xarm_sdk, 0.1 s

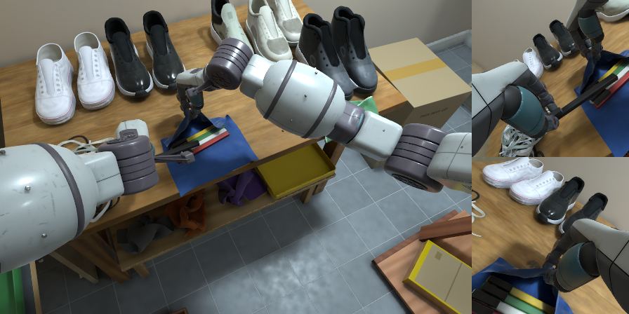R 766 59 818, -3 12 -99, 98 21 -1, 0, tips 21 51 152, 30 68 155, 6 65 153. L 642 228 856, 17 4 -98, -98 7 -17, 6, tips 22 -45 153, 30 -72 154, 6 -71 155. Base. Camera 169 220 1495, 50 -25 -83, -43 -90 1
right.set_servo_cartesian([766.5, 59.3, 818.1, -179.5, -7.1, 102.0])
right.set_gripper_position(0)
right.move_thumb(21.0, 51.0, 152.3)
right.move_index(30.3, 68.2, 154.7)
right.move_middle(5.8, 65.2, 153.0)
left.set_servo_cartesian([642.3, 228.4, 855.6, -170.4, 3.0, -93.8])
left.set_gripper_position(43)
left.move_thumb(22.1, -45.0, 153.0)
left.move_index(29.9, -72.2, 154.5)
left.move_middle(6.4, -70.6, 154.9)
base.move(0.0, 0.0, 0.0)

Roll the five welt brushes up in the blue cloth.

right.set_servo_cartesian([766.2, 58.5, 818.2, -179.6, -7.8, 102.0])
right.move_thumb(22.8, 62.4, 148.2)
right.move_index(29.7, 58.8, 151.4)
right.move_middle(6.0, 64.0, 152.6)
left.set_servo_cartesian([643.7, 223.2, 853.6, -170.4, 3.0, -93.5])
left.set_gripper_position(0)
left.move_thumb(23.7, -57.8, 149.1)
left.move_index(29.4, -64.2, 151.5)
left.move_middle(5.8, -66.2, 152.6)
base.move(0.1, 0.0, 0.0)
